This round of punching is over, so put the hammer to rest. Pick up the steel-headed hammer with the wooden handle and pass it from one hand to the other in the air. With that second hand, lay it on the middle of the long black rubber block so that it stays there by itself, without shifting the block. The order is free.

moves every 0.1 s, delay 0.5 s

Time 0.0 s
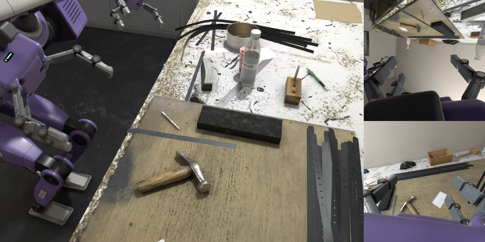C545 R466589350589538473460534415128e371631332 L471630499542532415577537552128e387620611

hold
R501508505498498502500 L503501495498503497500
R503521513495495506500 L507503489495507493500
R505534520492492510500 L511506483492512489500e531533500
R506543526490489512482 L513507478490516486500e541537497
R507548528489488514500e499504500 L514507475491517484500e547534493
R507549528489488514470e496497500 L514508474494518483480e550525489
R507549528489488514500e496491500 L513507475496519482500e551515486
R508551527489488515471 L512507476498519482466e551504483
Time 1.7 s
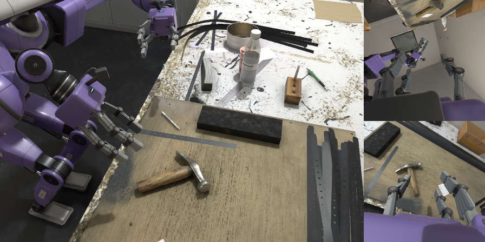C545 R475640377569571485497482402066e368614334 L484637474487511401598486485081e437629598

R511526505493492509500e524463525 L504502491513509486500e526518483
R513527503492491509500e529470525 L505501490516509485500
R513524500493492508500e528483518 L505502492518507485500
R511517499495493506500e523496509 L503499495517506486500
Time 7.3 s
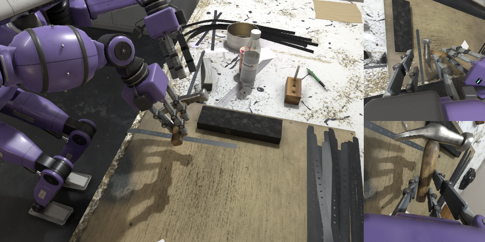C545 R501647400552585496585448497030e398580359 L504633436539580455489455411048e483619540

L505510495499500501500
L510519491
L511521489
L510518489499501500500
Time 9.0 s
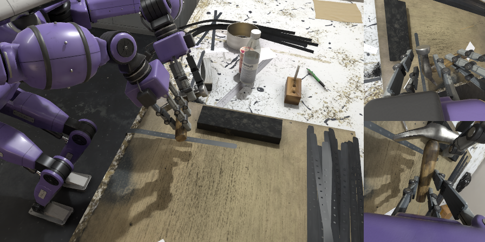C545 R501646402553585497585447500030e398580359 L510645429540579453486455412048e484626537

hold
hold
R500498501502500500500
hold
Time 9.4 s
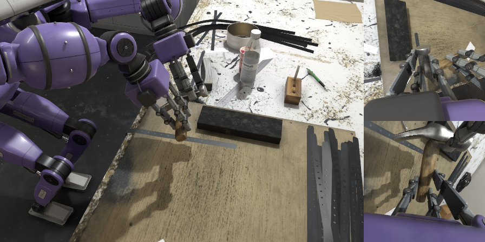C545 R501646402553585497585447500030e398580359 L510645429540579453486455412026e484626537

L499499500
hold
hold
R500500500500500500516
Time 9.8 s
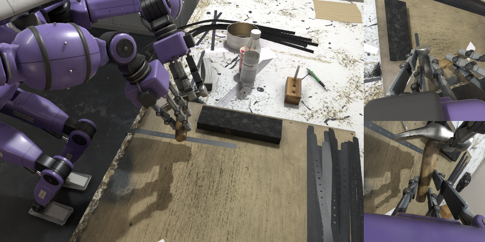C545 R501646402553585497585447500030e398580359 L510645429540579454486455412026e484626537

hold
hold
hold
hold
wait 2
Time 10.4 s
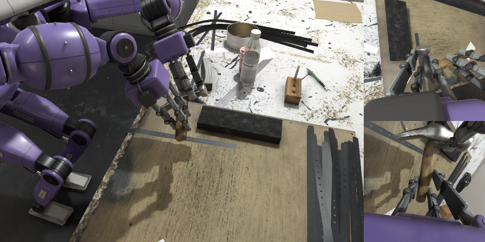C545 R501646402553585497585447500030e398580359 L510645429540579454487455412026e484626537

hold
R491489491500500500510 L504501504498495502500
R483478480499501499500 L509505509496490504500
R481476469498502499500 L513507511495485505500
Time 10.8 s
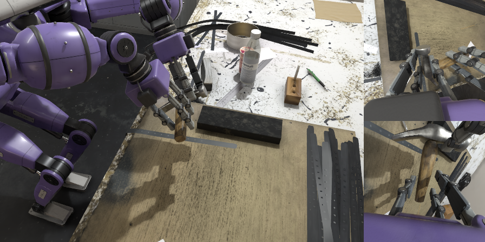C545 R502646402553585497585447500046e398580359 L510646429539579454486455412026e484626537

R484482462497502499500 L517507513494481507500e498502507
R488491460496502499500 L520507512493479508500
R492497463495502499500 L520506511492478508500
R495500470496502499500 L519506511492478508500
R497502478497502499500 L519505511492478508500
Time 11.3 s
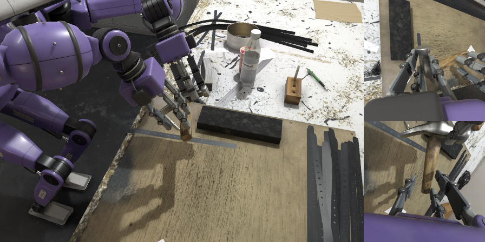C545 R498641397554584497584446500048e393581355 L512647431541579455494453412026e484627538

R499502488 L519505509493478508500
R499500496 L518506508494478508500
L516509508494479508500
L514510506495480508500
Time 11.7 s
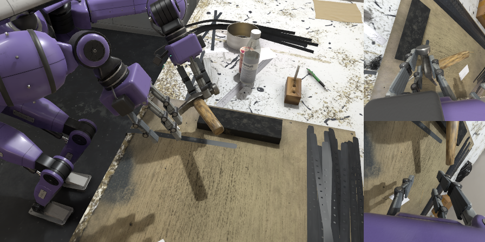C545 R492636381555583491583445500056e383586348 L520651436545580460527445421026e484629540

L513510506496481507500
R500500500 L511511504497483507500
L508512504498485507500
L506512503499487506500
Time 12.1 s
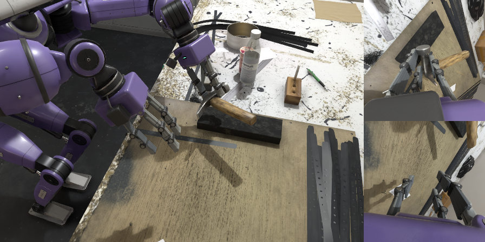C545 R492636374556582488583444500056e381589346 L529654440547582468559444442026e484631538

L504513502500490506500
L502513502501492505500
L500511501501493504500
L500509501501495503500
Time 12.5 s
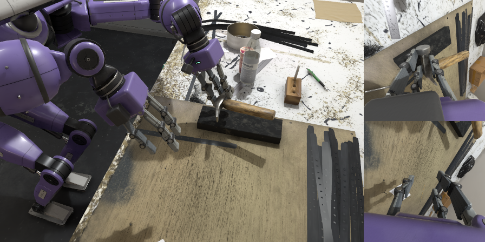C545 R492636374556582488583444500056e381589346 L535659443545586477579450466026e485633534

L500504500501498502500
hold
hold
L499498501
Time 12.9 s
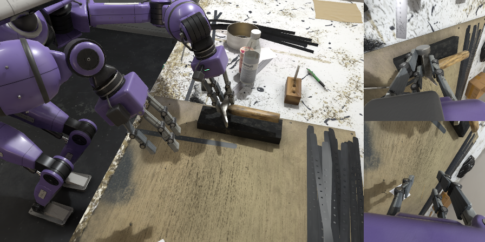C545 R492636374556582488583444500056e381589346 L537666444539591485589458480026e486635529

hold
L499500499
L498502498
L497504499500500500500
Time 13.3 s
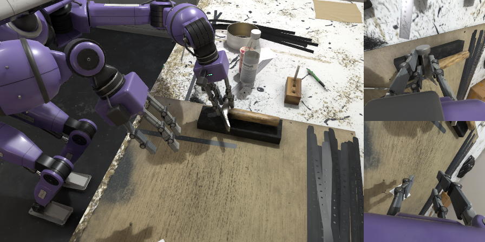C545 R492636374556582488583444500056e381589346 L538669444537592488591462483026e486635527

L498504500
L499503500
L500502500
L500503500
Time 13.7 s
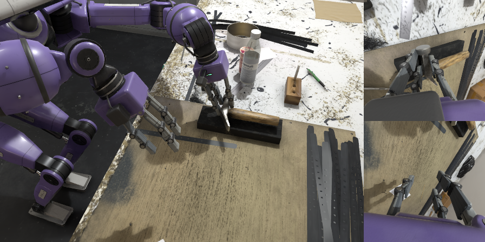C545 R492636374556582488583444500056e381589346 L537669444537592488591462483026e486636527

L500504500
L500505500
L500500500500500500500
hold
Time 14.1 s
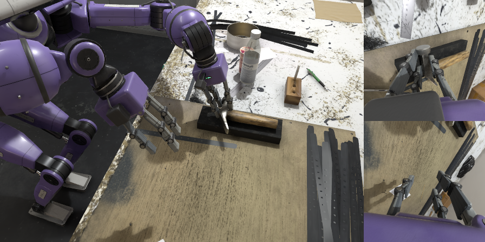C545 R492636374556582488583444500056e381589346 L537671443536592489591462483026e486637527

hold
hold
hold
hold
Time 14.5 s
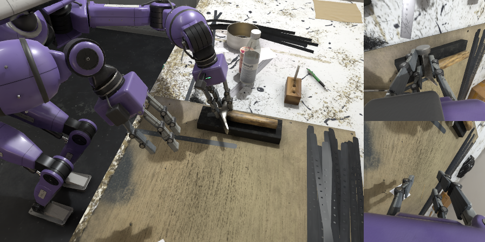C545 R492636375556582488583444500056e381589346 L537672444536592488591462483026e486637527

L500501500500500499512
hold
hold
hold
hold
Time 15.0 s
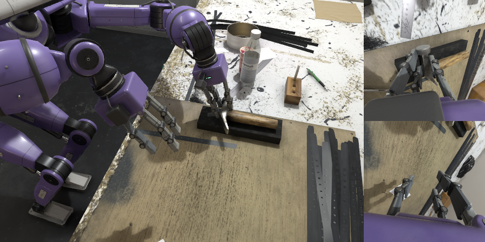C545 R492636374556582488583444500056e381589346 L537672443536592488591462483026e486637527

hold
L500500500500500500510
L497492501
L492481503500500499500
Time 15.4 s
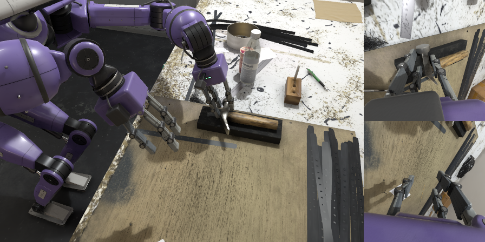C545 R492636374556582488583444500056e381589346 L537672443537592488591462483038e486637527

L487468505498500497500
L483461507496501495500
L483460509494501494500
L484463509493502493500
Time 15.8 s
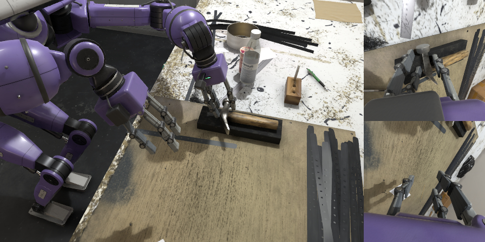C545 R492636374556582488583444500056e381589346 L536671444537592488591462483047e486637527

L486469508494502492500
L488476507494501493500
L492485504496501496500
hold
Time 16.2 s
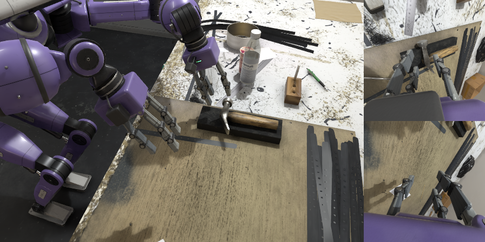C545 R492636374556582488583444500056e381589346 L530657446542589484588455484048e486632532

hold
L501500500500500500500
hold
hold
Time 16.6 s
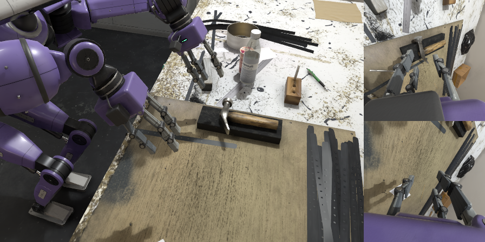C545 R492636374556582488583444500056e381589346 L524644450551582475582444487048e483629541

L501500500
hold
hold
hold
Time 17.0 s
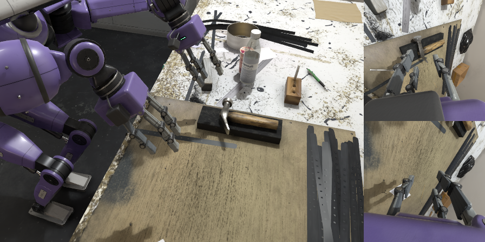C545 R492636374556582488583444500056e381589346 L524643450552582474582444487048e483628542

hold
hold
hold
hold
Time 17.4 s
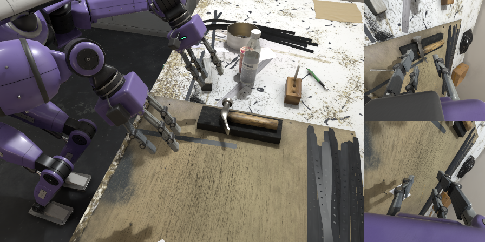C545 R492636374556582488583444500056e381589346 L525643450552582474582444487048e483628542

hold
hold
hold
hold
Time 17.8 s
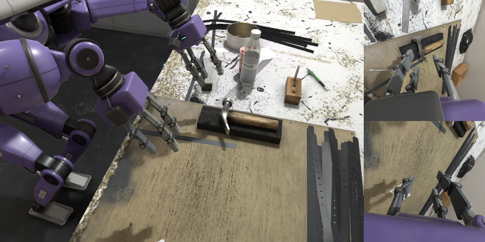C545 R492636374556582488583444500056e381589346 L525643450552582474582444487048e483628542

hold
hold
hold
hold
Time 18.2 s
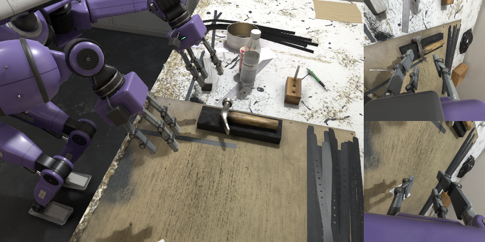C545 R492636374556582488583444500056e381589346 L525643450552582474582444487048e483628542

done
